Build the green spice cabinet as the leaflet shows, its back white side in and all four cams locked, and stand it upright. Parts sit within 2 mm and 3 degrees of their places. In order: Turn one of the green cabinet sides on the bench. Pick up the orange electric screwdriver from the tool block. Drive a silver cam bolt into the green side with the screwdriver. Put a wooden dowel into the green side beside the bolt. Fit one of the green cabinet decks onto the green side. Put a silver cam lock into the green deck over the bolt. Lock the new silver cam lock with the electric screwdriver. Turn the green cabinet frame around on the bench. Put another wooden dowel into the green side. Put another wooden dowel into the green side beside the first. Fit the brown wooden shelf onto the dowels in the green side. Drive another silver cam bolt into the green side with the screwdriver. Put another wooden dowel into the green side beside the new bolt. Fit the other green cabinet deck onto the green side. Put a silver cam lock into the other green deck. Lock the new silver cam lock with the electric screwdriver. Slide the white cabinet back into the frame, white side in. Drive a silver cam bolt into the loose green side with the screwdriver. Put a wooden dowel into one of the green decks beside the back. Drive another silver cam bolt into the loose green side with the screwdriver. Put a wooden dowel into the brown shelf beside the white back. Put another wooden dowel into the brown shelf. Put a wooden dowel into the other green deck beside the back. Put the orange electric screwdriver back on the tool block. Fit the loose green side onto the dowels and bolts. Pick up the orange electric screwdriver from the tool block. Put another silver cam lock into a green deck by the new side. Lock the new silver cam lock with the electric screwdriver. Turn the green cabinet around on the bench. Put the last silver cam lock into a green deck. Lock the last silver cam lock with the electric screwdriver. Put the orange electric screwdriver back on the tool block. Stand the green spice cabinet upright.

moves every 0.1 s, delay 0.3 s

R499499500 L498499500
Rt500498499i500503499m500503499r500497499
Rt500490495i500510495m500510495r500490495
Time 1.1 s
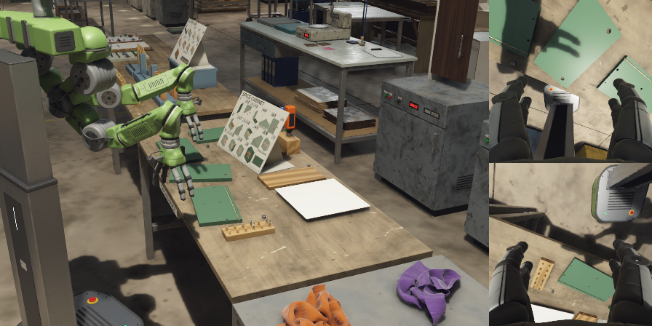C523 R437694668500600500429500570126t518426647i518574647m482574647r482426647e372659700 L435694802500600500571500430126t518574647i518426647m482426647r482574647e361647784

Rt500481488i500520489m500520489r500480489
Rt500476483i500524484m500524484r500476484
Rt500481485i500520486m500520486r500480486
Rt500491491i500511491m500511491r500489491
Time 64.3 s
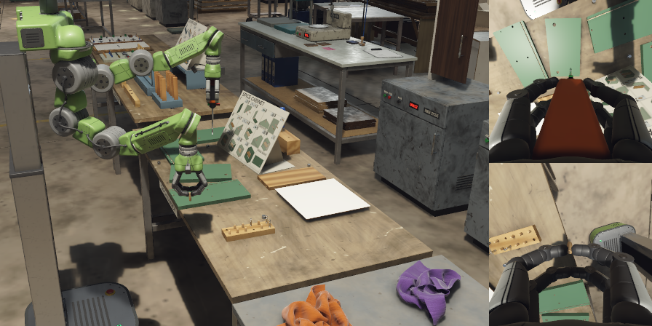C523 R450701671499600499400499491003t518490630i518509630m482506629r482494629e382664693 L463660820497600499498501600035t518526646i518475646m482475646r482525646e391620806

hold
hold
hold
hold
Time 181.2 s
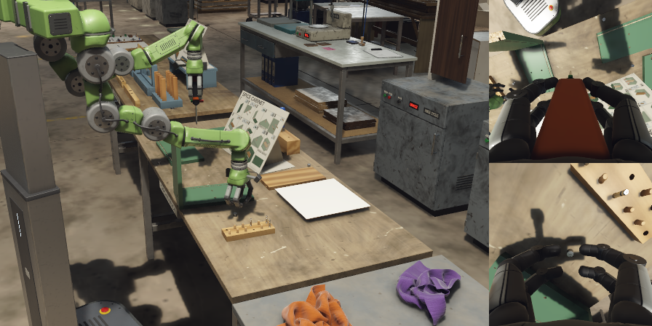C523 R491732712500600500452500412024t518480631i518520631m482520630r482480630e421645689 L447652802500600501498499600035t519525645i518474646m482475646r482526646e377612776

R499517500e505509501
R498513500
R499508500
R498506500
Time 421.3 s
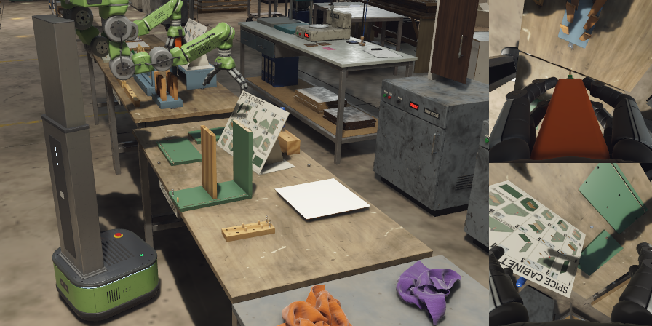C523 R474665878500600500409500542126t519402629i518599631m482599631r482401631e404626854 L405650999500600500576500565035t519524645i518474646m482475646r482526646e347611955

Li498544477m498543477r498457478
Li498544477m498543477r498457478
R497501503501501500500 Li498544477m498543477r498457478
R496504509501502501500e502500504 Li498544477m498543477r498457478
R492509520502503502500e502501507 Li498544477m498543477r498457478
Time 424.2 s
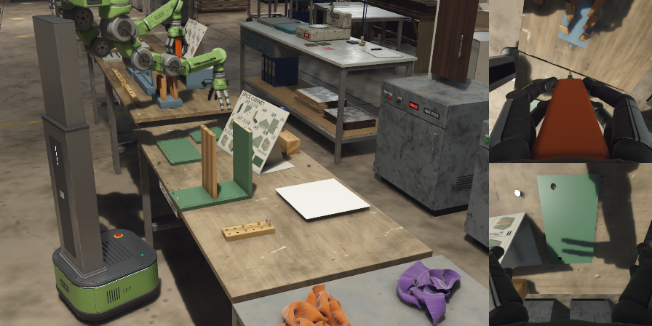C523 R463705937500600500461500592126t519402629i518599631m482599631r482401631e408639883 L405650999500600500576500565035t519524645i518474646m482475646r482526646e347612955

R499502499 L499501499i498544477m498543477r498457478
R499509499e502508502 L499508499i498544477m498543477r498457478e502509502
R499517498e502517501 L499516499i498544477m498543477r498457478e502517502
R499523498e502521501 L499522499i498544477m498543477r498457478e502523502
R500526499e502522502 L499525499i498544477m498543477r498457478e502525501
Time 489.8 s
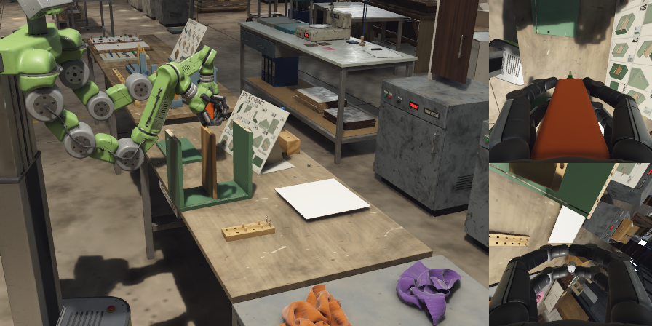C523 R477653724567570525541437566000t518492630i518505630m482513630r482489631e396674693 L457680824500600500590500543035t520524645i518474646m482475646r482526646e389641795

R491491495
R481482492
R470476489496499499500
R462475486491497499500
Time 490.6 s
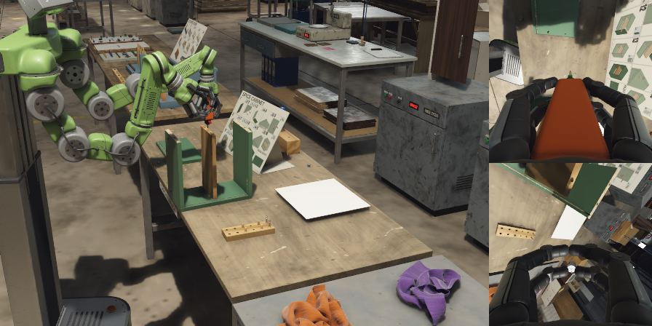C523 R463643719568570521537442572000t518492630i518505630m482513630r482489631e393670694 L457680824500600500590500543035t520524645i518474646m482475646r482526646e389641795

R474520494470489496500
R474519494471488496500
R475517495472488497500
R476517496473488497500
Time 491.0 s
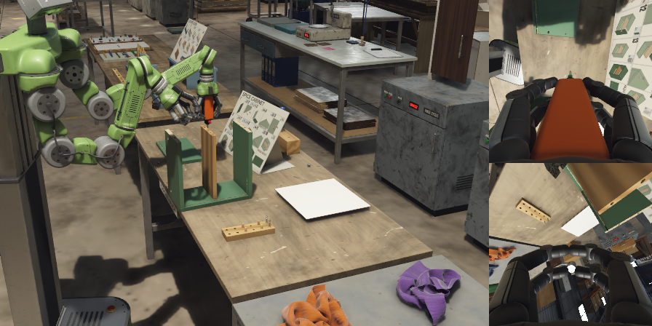C523 R451651717571571502521476595000t518492630i518505630m482513630r482489631e378673695 L457680824500600500590500543035t520524645i518474646m482475646r482526646e389641795

R479516497474488498500
R481515498476489498500
R483514498478490498500
R484513498479490498500
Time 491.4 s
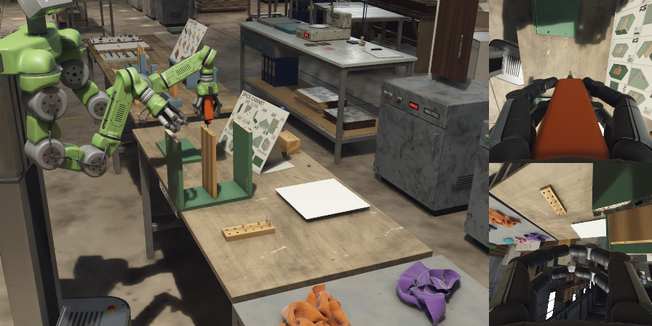C523 R441658715575565488502517599000t518492630i518505630m482513630r482489631e364680694 L457680824500600500590500543035t520524645i518474646m482475646r482526646e389641795

R485512499480491498500
R486513500481491498500
R486513500481491499500
R487512500482491499500
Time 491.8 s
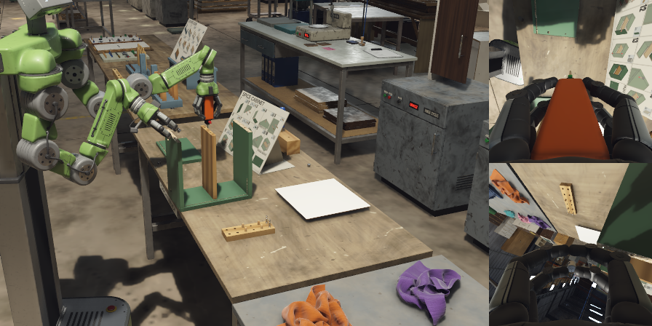C523 R434664714580557479488549586000t518492630i518505630m482513630r482489631e353686689 L457680824500600500590500543035t520524645i518474646m482475646r482526646e389641795

R488512501482491498500
R488513501482491498500
R488513502482491498500
R488513502482491498500
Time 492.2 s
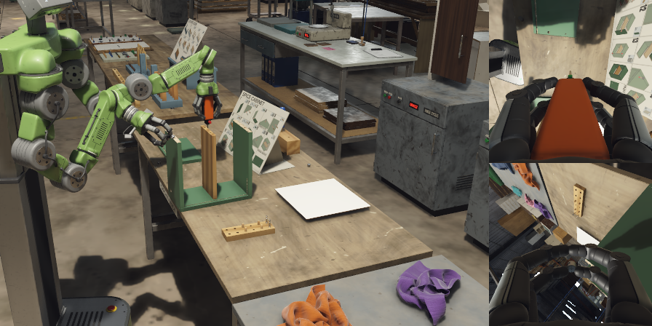C523 R429669715584548476478572566000t518492630i518505630m482513630r482489631e346690682 L457680824500600500590500543035t520524645i518474646m482475646r482526646e389641795

R489513502482491498500
R489514503481490498500
R489516504480489498500
R488517505479489498500
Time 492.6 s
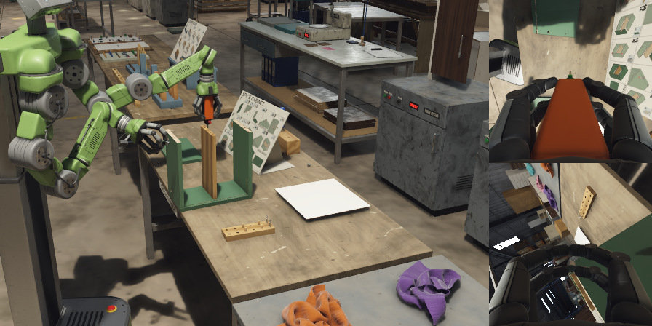C523 R424675716589539476473587540000t518492630i518505630m482513630r482489631e340693675 L457680824500600500590500543035t520524645i518474646m482475646r482526646e389641795

R488519506478489498500
R488520506477488497500
R487522507476487496500
R487523508475487496500
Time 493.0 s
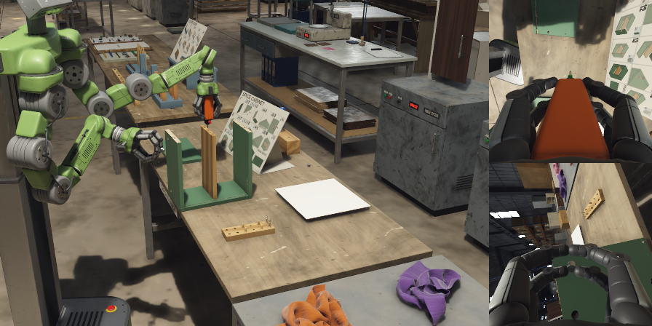C523 R420682719594529480472596506000t518492630i518505630m482513630r482489631e337694666 L457680824500600500590500543035t520524645i518474646m482475646r482526646e389641795

R488525509474487496500
R488526510474486495500
R488526510474486495500
R488526510475487495500
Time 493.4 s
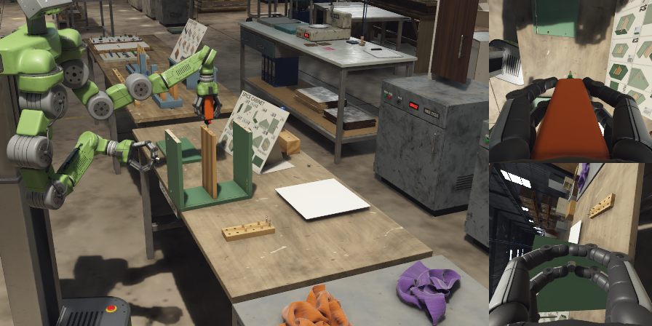C523 R415692723598518489479591465000t518492630i518505630m482513630r482489631e335694657 L457680824500600500590500543035t520524645i518474646m482475646r482526646e389641795

R488527510475486494500
R488527510475486494500
R488528510476486494500
R488529510476486493500
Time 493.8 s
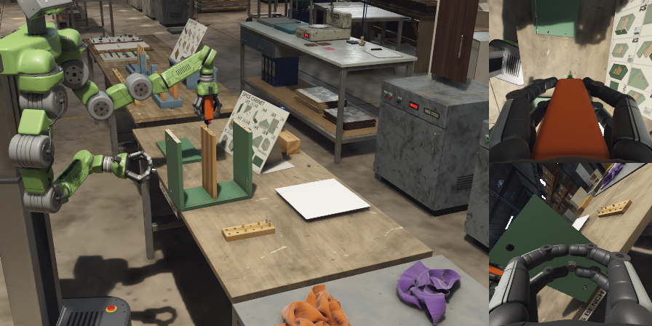C523 R410704728600509504497571429000t518492630i518505630m482513630r482489631e335694650 L457680824500600500590500543035t520524645i518474646m482475646r482526646e389641795

R488530510475486493500
R488530510475486492500
R491530511477486493500
R497526513479487494500
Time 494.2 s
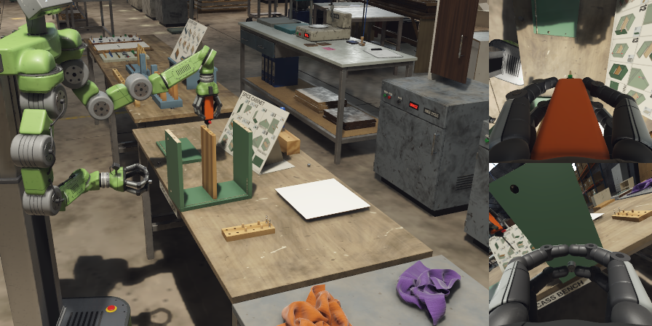C523 R405716734597504523520538410000t518492630i518505630m482513630r482489631e336694646 L457680824500600500590500543035t520524645i518474646m482475646r482526646e389641795

R516518516486491496500
R532510519493496498500
R532504516
R523500511500499500500
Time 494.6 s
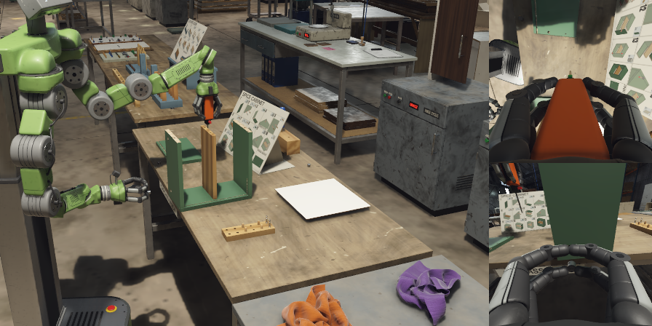C523 R404729740592505540540504408000t518492630i518505630m482513630r482489631e335695645 L457680824500600500590500543035t520524645i518474646m482475646r482526646e389641795

R512499505
hold
hold
hold
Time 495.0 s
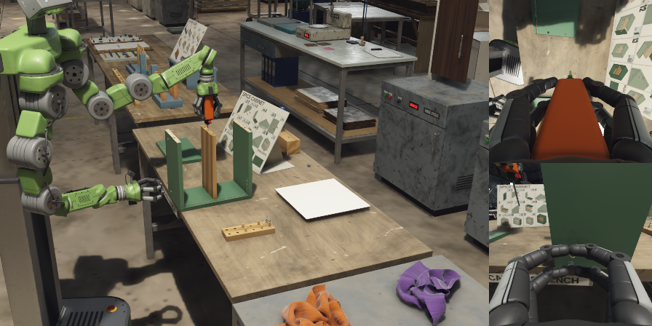C523 R416731747591505542542500409000t518492630i518505630m482513630r482489631e332698654 L457680824500600500590500543035t520524645i518474646m482475646r482526646e389641795

hold
hold
R500499500
hold
hold
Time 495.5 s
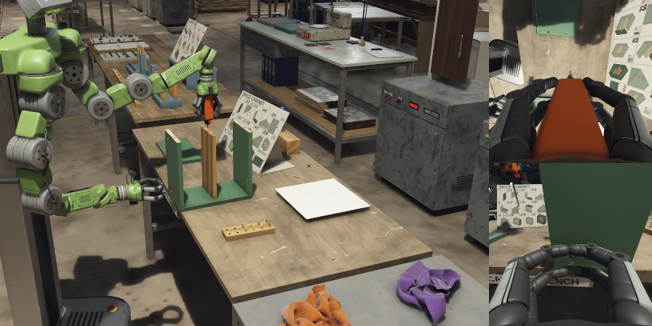C523 R416731747591505542542500409000t518492630i518505630m482513630r482489631e332698655 L457680824500600500590500543035t520524645i518474646m482475646r482526646e389641795

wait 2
R499499500
hold
R499499499
hold
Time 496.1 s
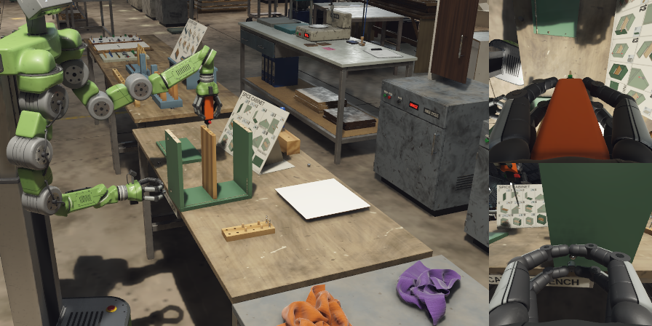C523 R416731747591505542542500409000t518492630i518505630m482513630r482489631e332698655 L457680824500600500590500543035t520524645i518474646m482475646r482526646e389641795

hold
R503498500500501499500
R508498502
R510498502501501498500
R508499501
R505499500500500499500
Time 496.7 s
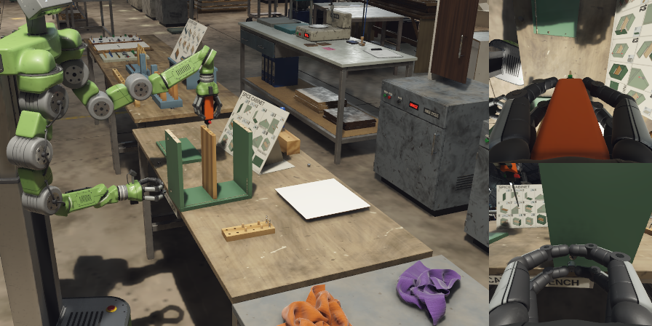C523 R417731747591505541541500409000t518492630i518505630m482513630r482489631e332698656 L457680824500600500590500543035t520524645i518474646m482475646r482526646e389641795

hold
hold
hold
hold
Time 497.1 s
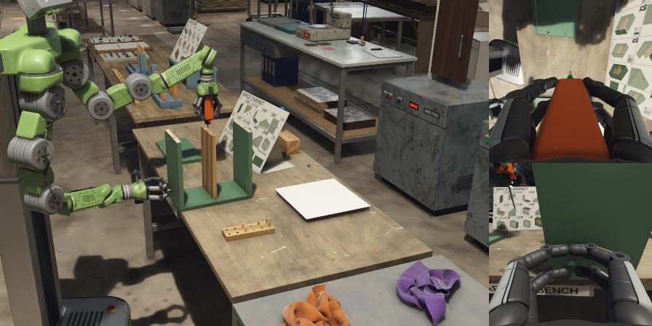C523 R421730748591503541541500409000t518492630i518505630m482513630r482489631e332699658 L457680824500600500590500543035t520524645i518474646m482475646r482526646e389641795

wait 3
R499500500
hold
R500501500
R501501500
R502501500
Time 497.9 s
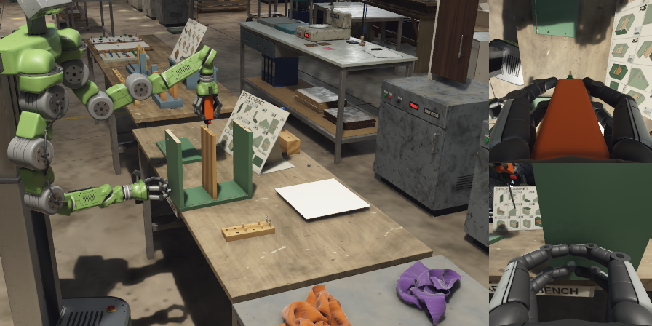C523 R421730748591503541541499409000t518492630i518505630m482513630r482489631e332699659 L457680824500600500590500543035t520524645i518474646m482475646r482526646e389641795

R501501500
R501500500
R501499500
R503498501
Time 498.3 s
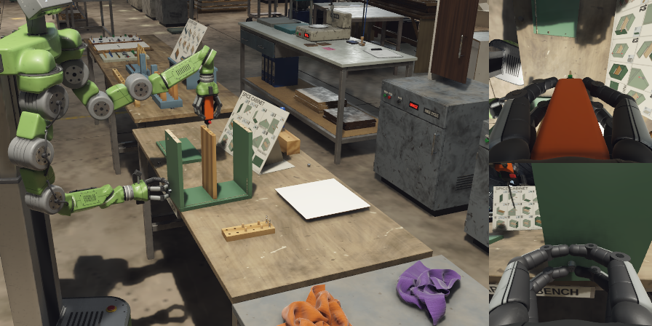C523 R422731749591503541541499409000t518492630i518505630m482513631r482489631e333699659 L457680824500600500590500543035t520524645i518474646m482475646r482526646e389641795

R504499501
hold
hold
hold
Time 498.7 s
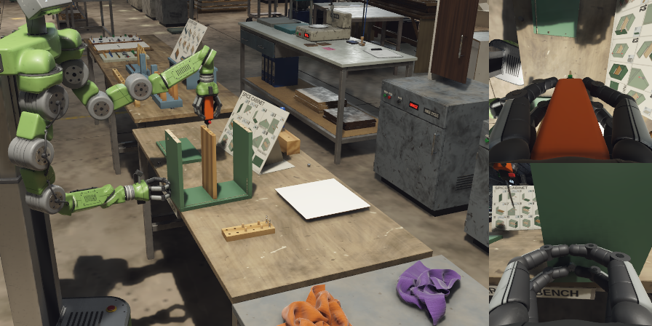C523 R423731749591503541541499409000t518492630i518505630m482513631r482489631e333699660 L457680824500600500590500543035t520524645i518474646m482475646r482526646e389641795

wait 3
Rt500500499i500499499m500497498r500502498
Rt500495500i500506500m500501499r500498499
Rt500490502i500513501m500505500r500493500
Rt500489501i500514501m500507500r500491500
hold
Rt500495500
Rt500499500
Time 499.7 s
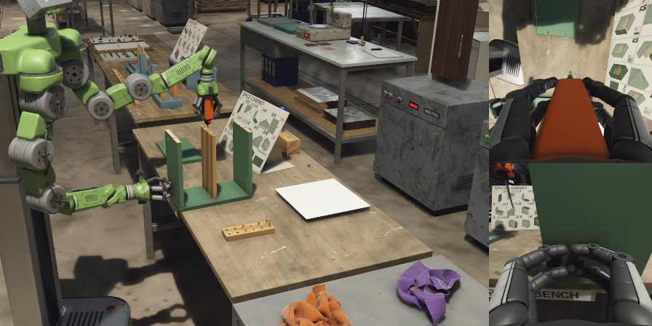C523 R424731749591503541541499409007t518487630i518510630m482514630r482487630e333699661 L457680824500600500590500543035t520524645i518474646m482475646r482526646e389641795

hold
R497499499
R494498497
R490497495
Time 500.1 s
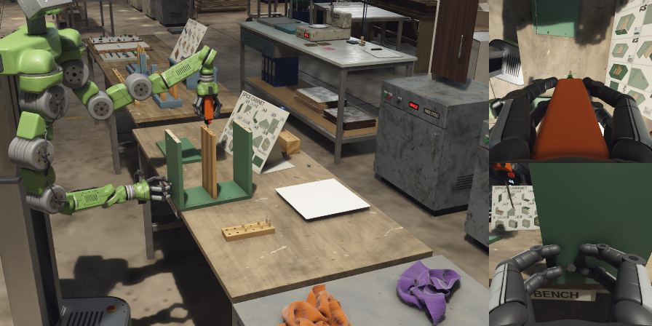C523 R423731749591503541541499409024t518479631i518520631m482520630r482480630e333699661 L457680824500600500590500543035t520524645i518474646m482475646r482526646e389641795

R485498492
R484498492
R488498494
R493498497
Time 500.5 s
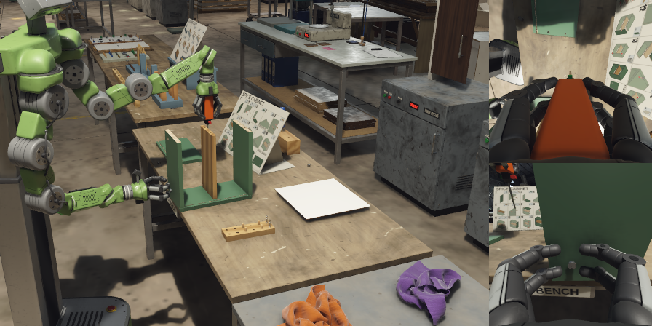C523 R420730748591503541541499409024t518480631i518520631m482520630r482480630e333699659 L457680824500600500590500543035t520524645i518474646m482475646r482526646e389641795

R497499498
R498499499
hold
hold
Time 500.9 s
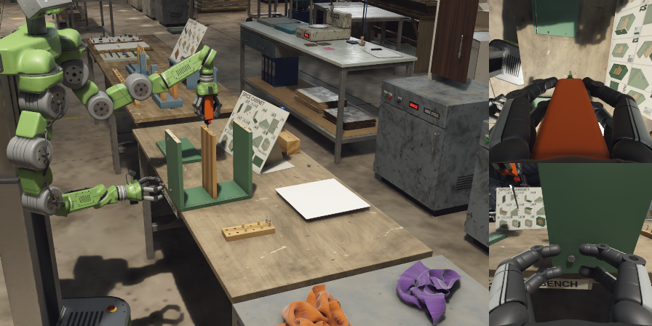C523 R416730746591503541541499409024t518480631i518520631m482520630r482480630e332698655 L457680824500600500590500543035t520524645i518474646m482475646r482526646e389641795

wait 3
B497504500
B489513501
B479524502
B471533503
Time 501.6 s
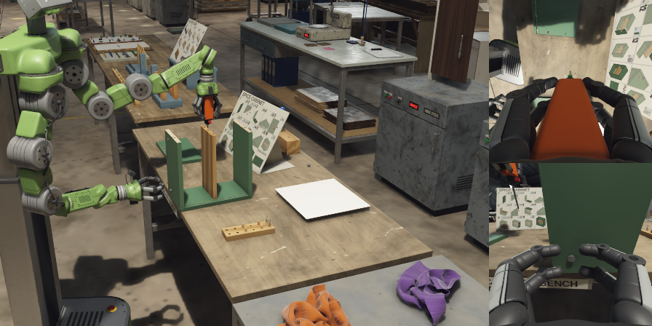C523 R416730746591503541541499409024t518480631i518520631m482520630r482480630e332698655 L457680824500600500590500543035t520524645i518474646m482475646r482526646e389641795

B468536503
B471532502
B480523501
B491510501
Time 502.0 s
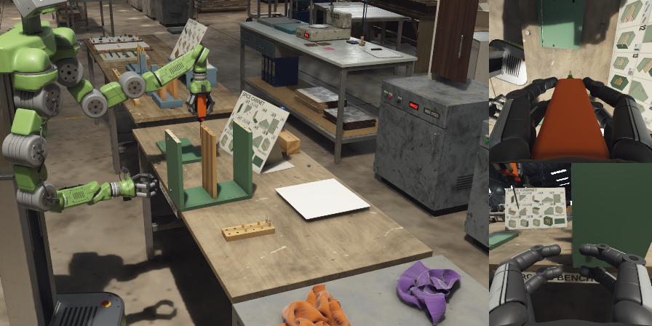C523 R406730757591503542542500409024t518480631i518520631m482520630r482480630e324698663 L446680835499600500590500543035t520524645i518474646m482475646r482526646e380641804

hold
hold
hold
hold
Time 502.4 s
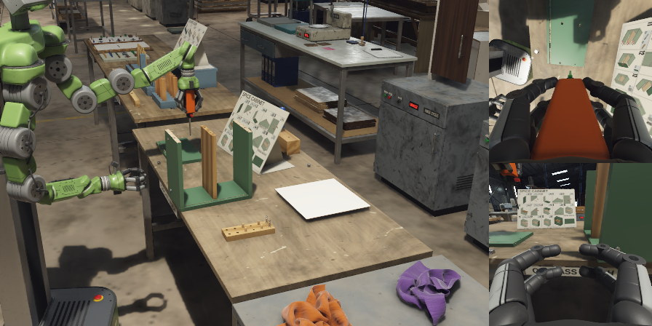C523 R396729767591502542542499409024t518480631i518520631m482520630r482480630e314698674 L435680845500600499590500544035t520524645i518474646m482475646r482526646e370641814

hold
hold
hold
hold
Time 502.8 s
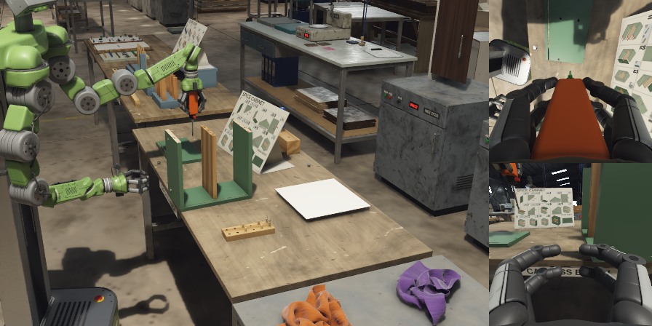C523 R398730764591503542542500409024t518480631i518520631m482520630r482480630e314698673 L438680843500600500590500544035t520524645i518474646m482475646r482526646e370641813

hold
hold
hold
hold
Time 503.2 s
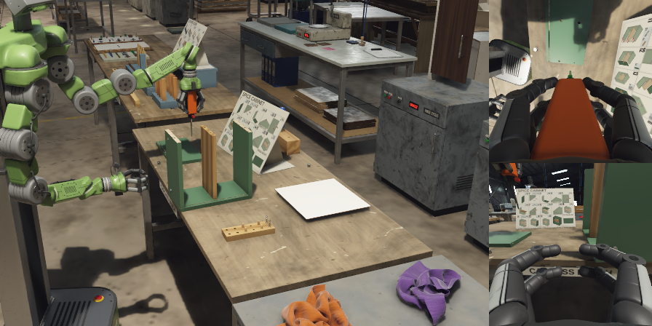C523 R397730765591503542542499409024t518480631i518520631m482520630r482480630e314698673 L437680844500600500590500544035t520524645i518474646m482475646r482526646e370641814

hold
hold
hold
hold
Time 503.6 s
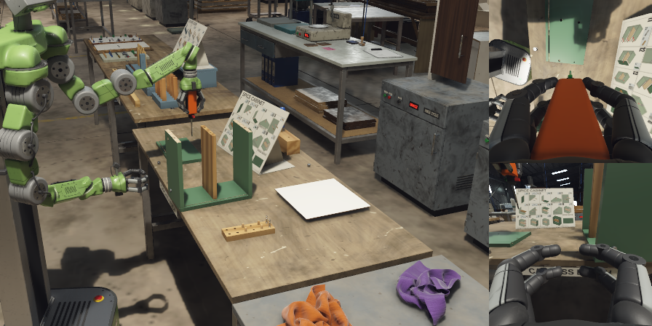C523 R397730765591503542542499409024t518480631i518520631m482520630r482480630e314698673 L437680844500600500590500544035t520524645i518474646m482475646r482526646e370641813

hold
R499493499501501502500t500495500i500506500m500505500r500495500
R501484497502503504500t500489500i500511500m500511500r500489500
R503471494503506507500t500486504i500515505m500515505r500485505
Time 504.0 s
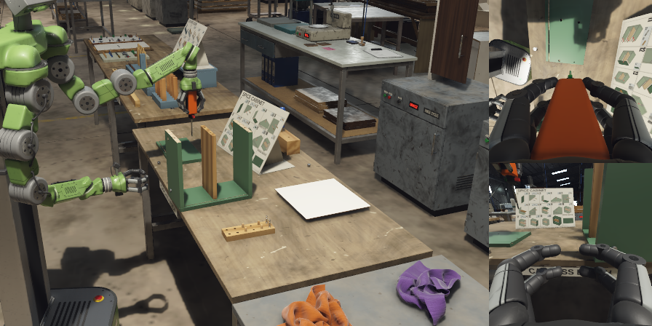C523 R398730765591503542542499409024t518480631i518520631m482520630r482480630e314698673 L437680843500600500590500544035t520524645i518474646m482475646r482526646e370641813

R505460492504509510500
R506453492505511513500m500507504
R507450491505511514500
R508450491505511514500
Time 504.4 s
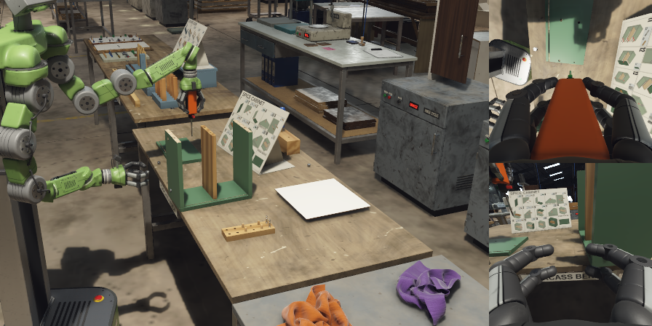C523 R399721764593509536535506407048t518468633i518532633m482532633r482468633e314696672 L437680843500600500590500544035t520524645i518474646m482475646r482526646e370641813

R508452492505512514500
R509453493505512514500
R510455493505511514500
R512458493506512514500
